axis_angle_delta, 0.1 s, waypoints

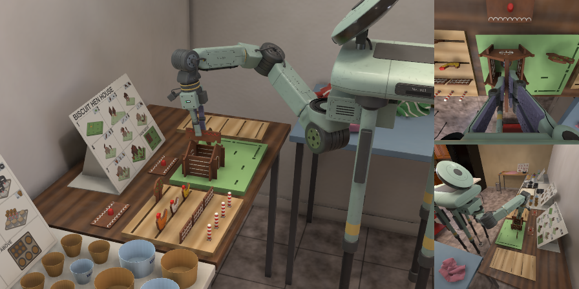R 638 101 168, -17 -2 -99, 3 -100 1, 6. Base. Camera 57 1610 926, 29 -85 -45, -95 -33 1

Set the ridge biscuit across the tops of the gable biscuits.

position: 0.0 0.0 -1.2; gripper: 0.8
base: 0.0 0.0 0.0
